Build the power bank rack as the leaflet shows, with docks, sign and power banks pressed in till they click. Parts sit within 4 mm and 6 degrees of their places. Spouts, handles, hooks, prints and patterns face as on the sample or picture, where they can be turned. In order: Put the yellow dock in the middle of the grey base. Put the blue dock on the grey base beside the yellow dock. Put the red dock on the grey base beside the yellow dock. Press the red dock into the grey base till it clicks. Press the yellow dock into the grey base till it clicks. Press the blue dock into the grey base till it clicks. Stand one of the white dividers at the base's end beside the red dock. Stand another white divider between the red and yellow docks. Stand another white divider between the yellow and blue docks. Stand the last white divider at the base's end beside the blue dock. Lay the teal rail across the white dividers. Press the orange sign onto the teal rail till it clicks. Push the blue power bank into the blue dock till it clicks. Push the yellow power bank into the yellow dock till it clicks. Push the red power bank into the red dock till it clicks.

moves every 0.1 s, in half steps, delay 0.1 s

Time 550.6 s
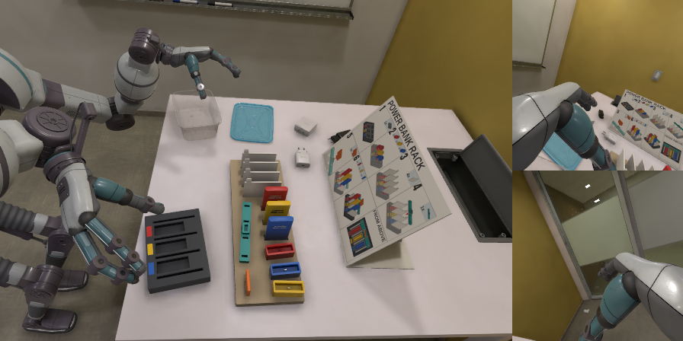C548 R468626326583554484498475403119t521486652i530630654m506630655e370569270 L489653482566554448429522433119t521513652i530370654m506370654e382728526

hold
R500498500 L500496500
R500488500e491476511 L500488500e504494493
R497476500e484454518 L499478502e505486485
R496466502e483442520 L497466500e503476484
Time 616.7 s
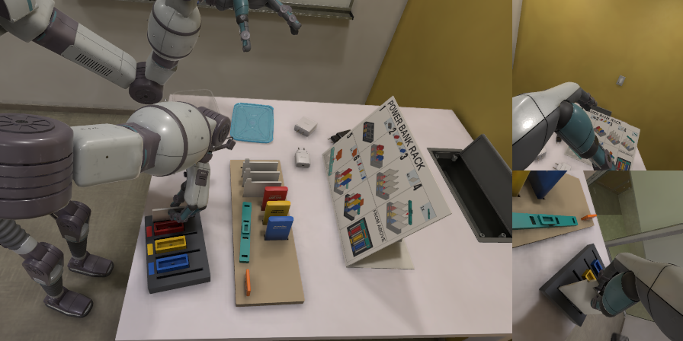C548 R466690382441581501525519405000t522548653i535567655m510568654e434586326 L522596453550554432414522454119t521514652i530370654m506370654e424675506

R502500504498500499500
R498500514487500497500
R495498525477500493500
R494500532471500491500
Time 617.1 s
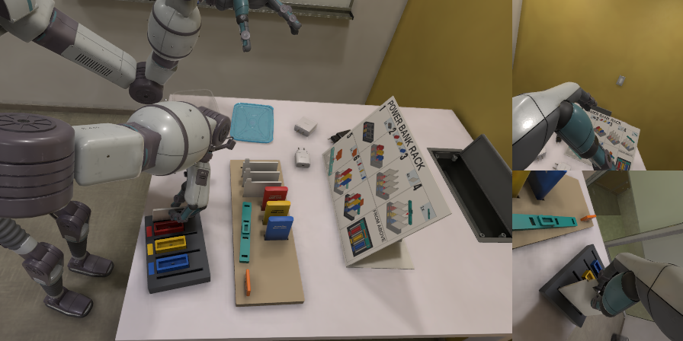C548 R466690383443582497525513404000t522548653i535567655m510568654e436586331 L522596452550554433414522454119t521514652i530370654m506370654e424675506

R495502530472500492500
R497504519483500496500
R498504506493500499500
hold
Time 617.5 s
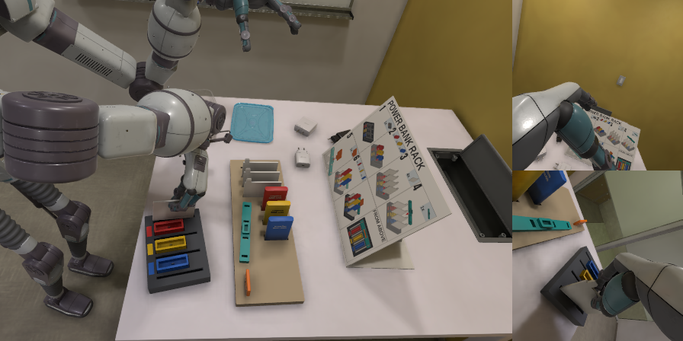C548 R466690388446583484525497403000t522548653i535567655m510568653e439586341 L522596453550554432414522453119t521514652i530370654m506370654e424675506

hold
R497506497503500490500t506527488
R494508498504500480500
R491510498505502475500e492484475
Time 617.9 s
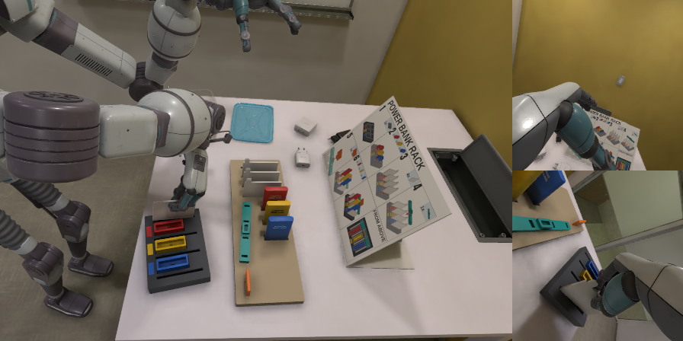C548 R465690388450585484525497403000t522548653i535567655m510568653e438585338 L522596453550554432414522454119t521514652i530370654m506370654e424675506

R491512498505502475500e493484478
R493514496505500478500
R493516496506500484500
R493518496
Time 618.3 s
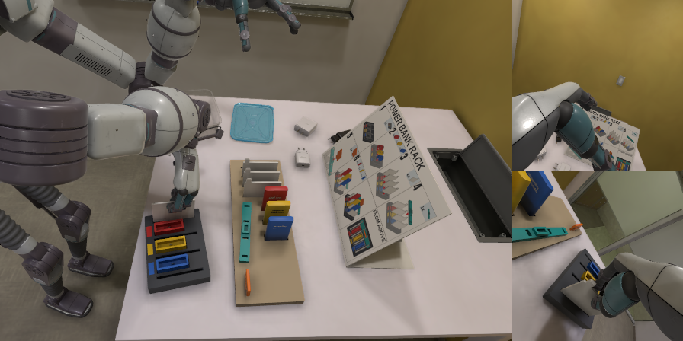C548 R464692387463592487524496403000t522548653i535567655m510567653e437582334 L522596453550554432414522454119t521514652i530370654m506370654e423675506

R497520497500502500500
R500524500496500507500
R504526501497500513500
R503528500498500512500
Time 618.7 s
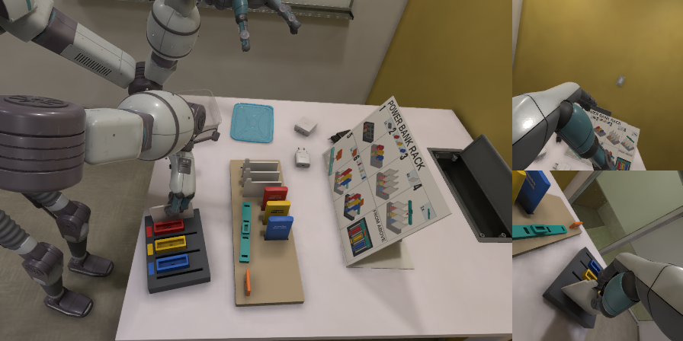C548 R463695387461591487524496403000t522548653i535567655m510567653e437585336 L521596453550554433414522454119t521514652i530370654m506370654e423675506

R501526498
R498522499500500500500t503527489
hold
R497522497
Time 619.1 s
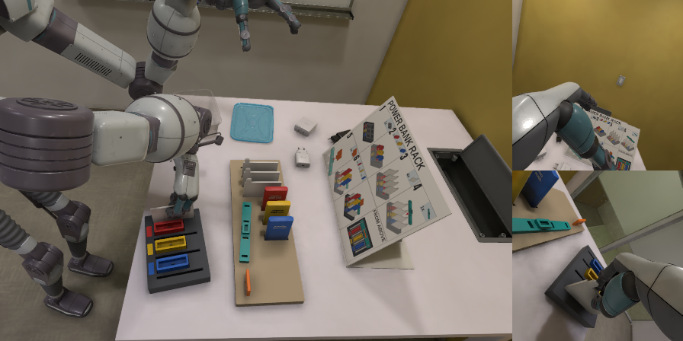C548 R463696387458590486524496403000t521548652i535567654m510567653e438587337 L521596453550554432414522454119t521514652i530370654m506370654e423675506

hold
R497520497t503520492i497490496m498492496
R497512497t501507498i499497499m499497499
R497504497t501500500i500501500m501500500
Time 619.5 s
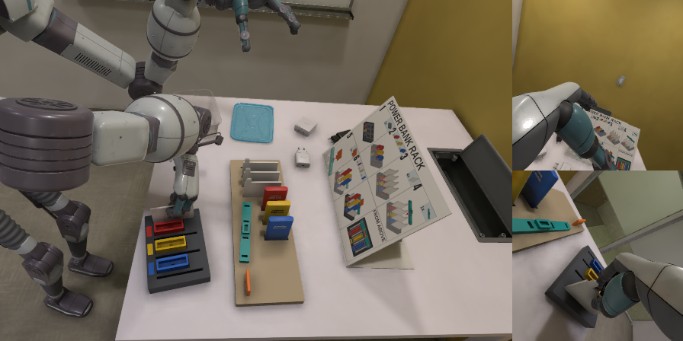C548 R463696387458590486524496403000t521547652i534567654m509567653e438587336 L521596453550554432414522454119t521514652i530370654m506370654e423675506

R497502497t501500500m501501500
Rt500500499i500501500
Rt500500499i500501500m500501500
R497498500t500498500i500503500m500503500
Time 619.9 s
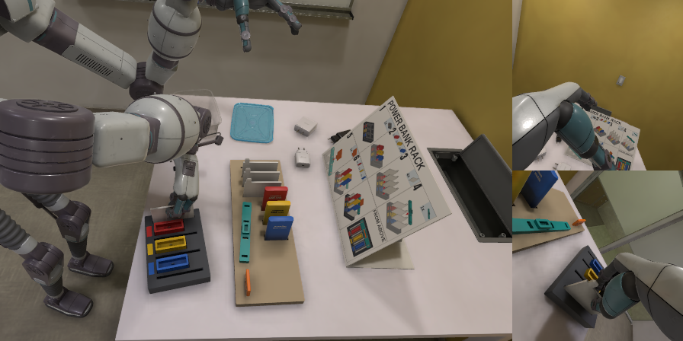C548 R463696387458590486524496403003t521545652i534568655m510569653e438586336 L522596453550554432414522454119t521514652i530370654m506370654e424675506

R498480499t500493500i501510500m500508500
R502456501500498500500t500492501i500508500m499508501e497466497
R512436510500486500500t500496501m499505501e498448509
R523428522500470500500i499501500m499501501e500442518
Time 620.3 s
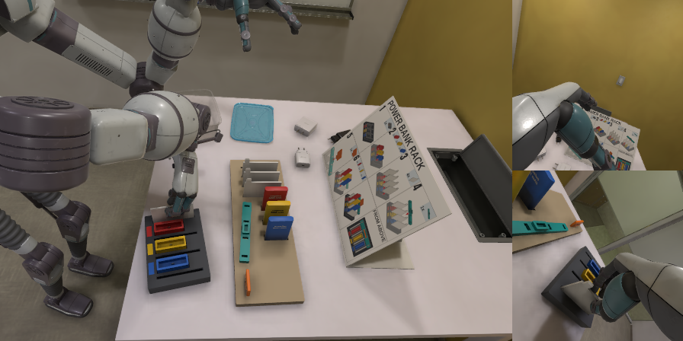C548 R463689387459590486525496403018t521538653i535577655m510577654e437580336 L522596453550554432414522454119t521514652i530370654m506370654e424675506

R529442530499456502500t500501500e502448528
R534462534499448502500e502458531
R537474537500446500500e501462530
R537478534500446500500
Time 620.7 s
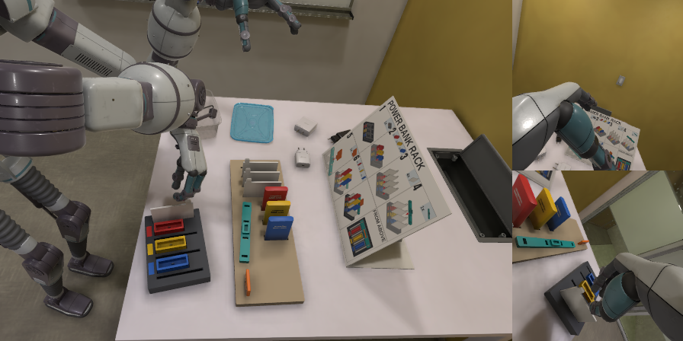C548 R470678393465589472555496417018t521539653i534577655m509577654e437570342 L522596453550554432414522453119t521514652i530370654m506370654e424675506

R535482533500446500500
R535484533500444500500
R537490534501444498500
R535494535501444498500e497502485
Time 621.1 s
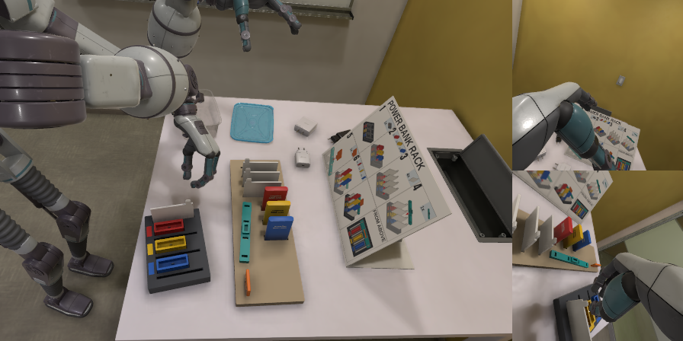C548 R479674400478589460584496446018t521539653i534577655m509577654e437564345 L522596453550554432414522454119t521514652i530370654m506370654e423675506

R535498533501446498500e496496486
R534502531501446498500e495484496
R537498531501444498500e492474494
R534502531500444500500e493486486
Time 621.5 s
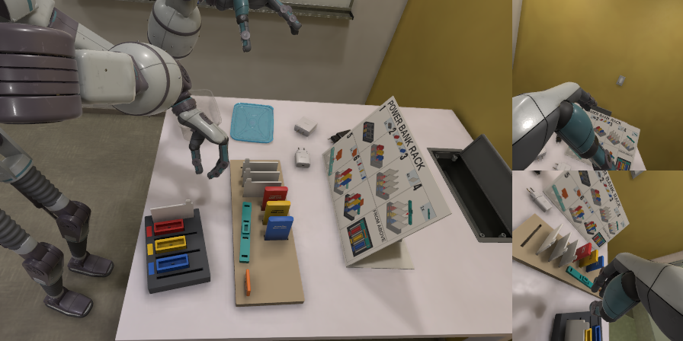C548 R487673407496589454598496483018t521539653i534577655m509577654e436562343 L522596453550554432414522454119t521514652i530370654m506370654e424675506

R535502530500446500500e493490481
R536502528503446500500e491490474
R536506528503444500500e491494471
R536506528503444500500e492500469
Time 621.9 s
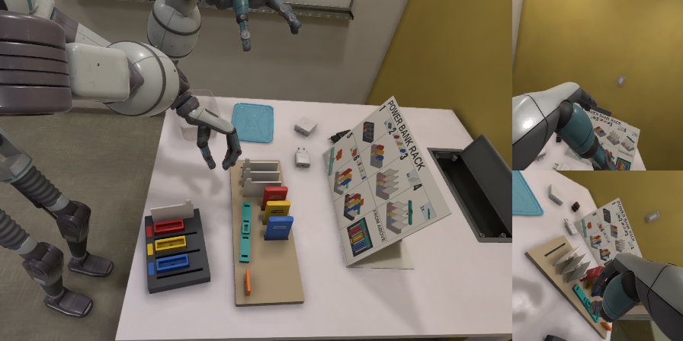C548 R496673413514588455597496523018t521539653i534577655m509577654e434560340 L522596453550554432414522454119t521514652i530370654m506370654e423675506

R536504528503444500500e492502469
R535508527503444500500e492504469
R538506527503444500500e492502472
R538510527503444500500e496506480
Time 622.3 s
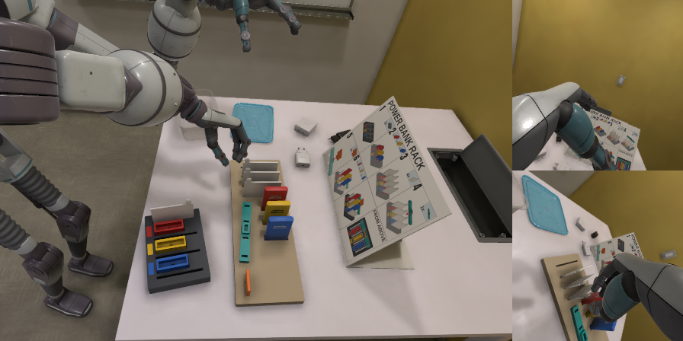C548 R504674420531588464580497560018t521539653i534577655m509577654e433559336 L522596453550554432414522454119t521514652i530370654m506370654e423675506

R539512525503446500500
R540512527503446500500
R539518525503444500500
R540522527503444500500
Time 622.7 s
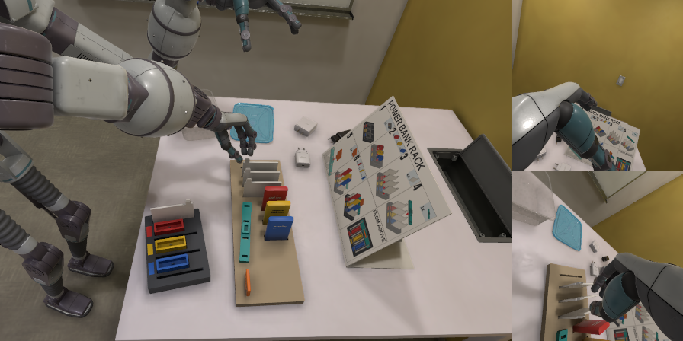C548 R512677427542588479550497586018t521539653i534577655m509577654e433560336 L522596453550554433414522454119t521514652i530370654m506370654e423675506

R542524525503444500500
R540528527502446501500
R539528525500450500500
R535528524500454500500e517528557
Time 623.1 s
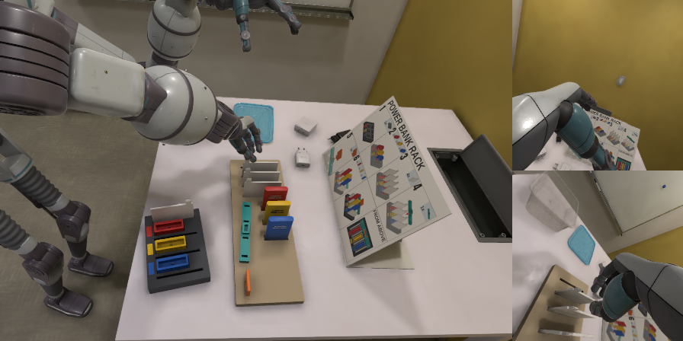C548 R521682433547588498512496599018t521539653i534577655m509577654e437560349 L522596453550554433414522453119t521514652i530370654m506370654e424675506

R524532515502468501500e515546526
R513532506502482501500e510546506
R506518500e505528497
R500506500
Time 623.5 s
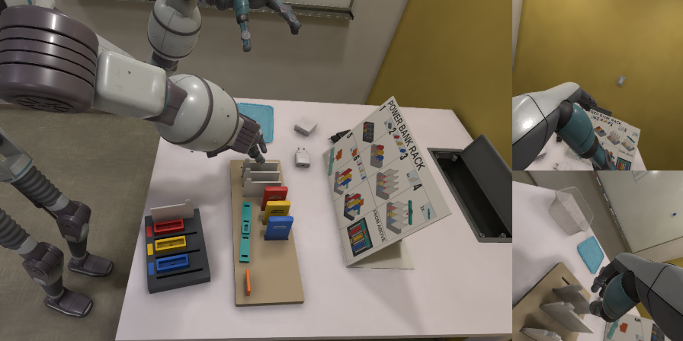C548 R525688436546588508491496599018t521539653i534577655m509577654e439568353 L522596453550554433414522454119t521514652i530370654m506370654e423675506

R499500502500500500500
hold
hold
R502520501
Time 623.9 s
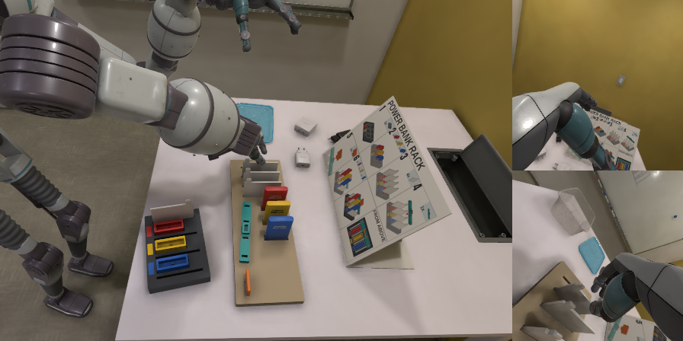C548 R525689436546588508490496599018t521539653i534577655m509577654e439568353 L522596453550554432414522454119t521514652i530370654m506370654e423675506

R502538501e506544490
R502548501e507556482
R503540500501500498500
R500522500
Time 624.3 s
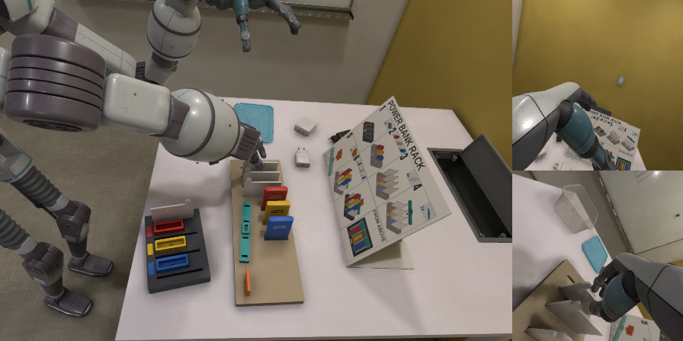C548 R526696437546588508491496599018t521539653i534577655m509577654e440577350 L522596453550554433414522454119t521514652i530370654m506370654e424675506

R500506500
hold
hold
hold
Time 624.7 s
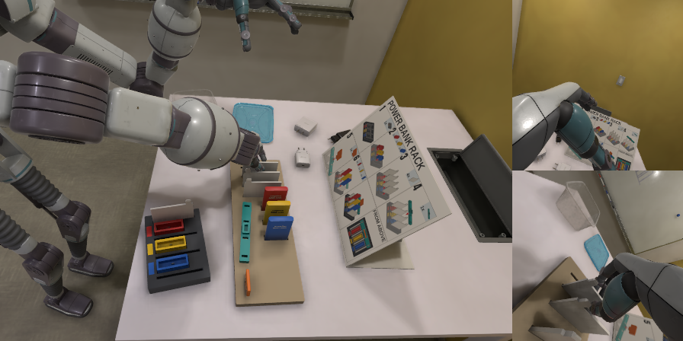C548 R526698437547588509490495599018t521539653i534577655m509577654e440578350 L522596453550554432414522454119t521514652i530370654m506370654e424675506

R500500500
Rt500503500i500496500m500497500
Rt500504500i500495500m500496500
Rt500504500i500495500m500495500
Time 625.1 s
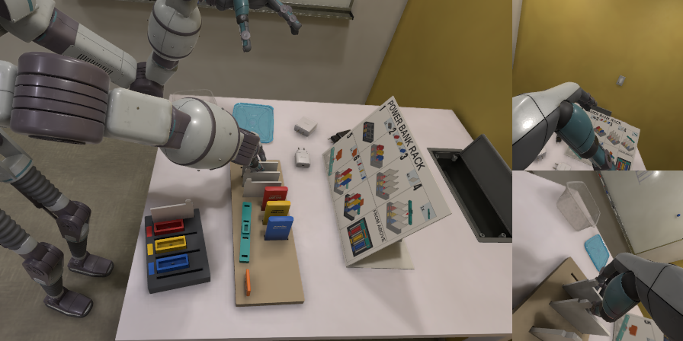C548 R526698437547588509490495599015t521540653i534575655m509575654e440578350 L522596453550554432414522454119t521514652i530370654m506370654e424675506

Rt500504500i500495500m500495500
Rt500504500i500495500m500495500
Rt500504500i500494500m500495500
Rt500504500i500494500m500495500
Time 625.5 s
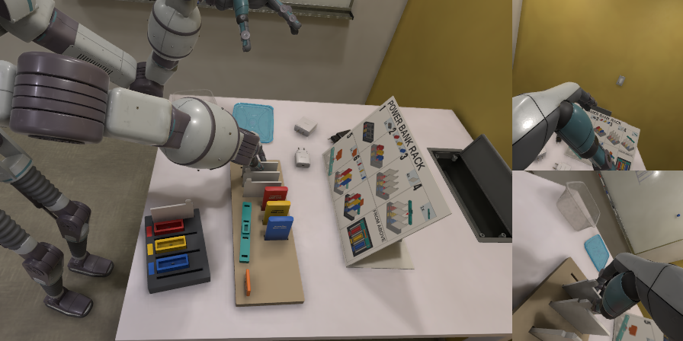C548 R526698437547588509490495599004t522545653i534569655m509569654e440578350 L522596453550554432414522454119t521514652i530370654m506370654e424675506

Rt500505499i499497499m500498499
Rt501516494i498494496m499495496
Rt503526489i497490494m499491494
Rt503527489i497487495m499488494
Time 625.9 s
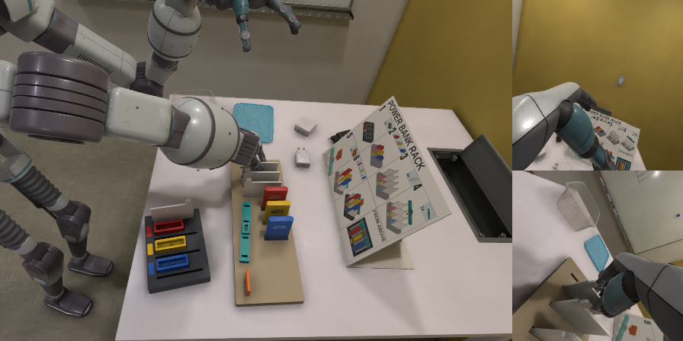C548 R525698437547588509490495599000t521547653i534568654m509568654e440578350 L522596453550554432414522454119t521514652i530370654m506370654e424675506

Ri497486495
hold
Rm498488494
hold
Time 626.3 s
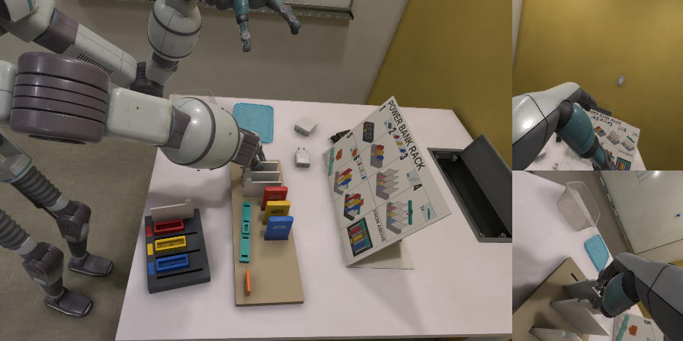C548 R525698437547588509490495599000t521548653i534567655m509568654e440578350 L522596453550554432414522454119t521514652i530370654m506370654e424675506

hold
R500488500
R500466500e495476493
R495438493498508499500e490446487
R486416485497520500500e482412484
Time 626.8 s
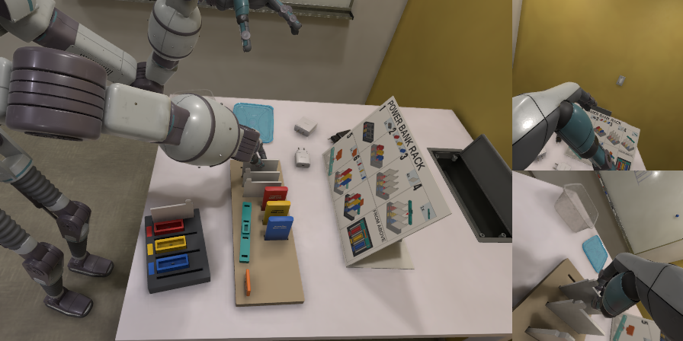C548 R525691436547588507493496600000t521548653i534567655m509568654e439573348 L522596453550554432414522454119t521514652i530370654m506370654e424675506

R475406476496532502500e472384492
R468402470497544500500
R465408465496552499500
R463418460494554500500e455370535
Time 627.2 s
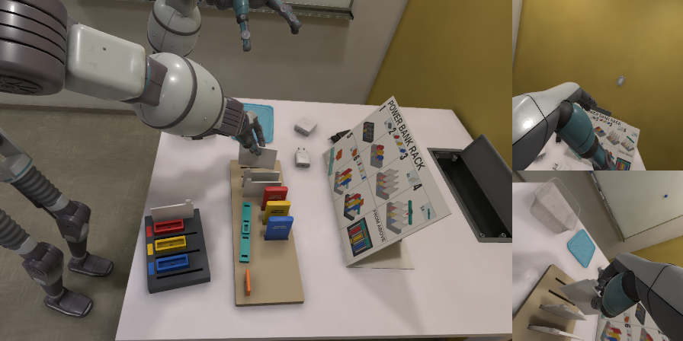C548 R519671430547588491523497597000t521548653i534567655m509568654e432547348 L522596453550554432414522454119t521514652i530370654m506370654e423675506

R466428463493554502500e455390538 Le503500500
R467446461493556502500e462420526
R467464459493556502500e474450515
R467482459493554502500e487478500
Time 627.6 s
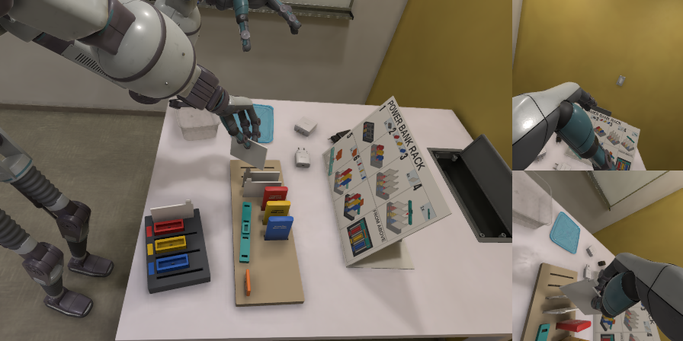C548 R511659420538588471559501581000t521548653i534567655m509568654e424530352 L522596453550554432414522454119t521514652i530370654m506370654e424675506

R467496461493554502500e499502486
R469504463495556503500e509524474
R467512461495556503500e517542467
R471510460495556503500e520548470
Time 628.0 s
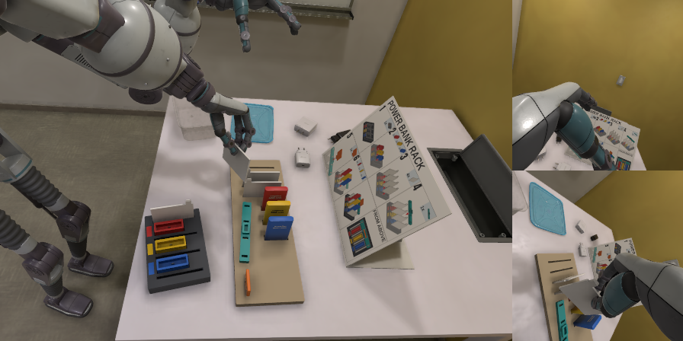C548 R504659411522587456586505551000t521548653i534567655m509568654e426534347 L522596453550554432414522454119t521514652i530370654m506370654e423675506

R471514460496554505500e522558468
R470516461496554505500e525568471
R471516460496556505500e523572470
R470520458495556506500e524586465
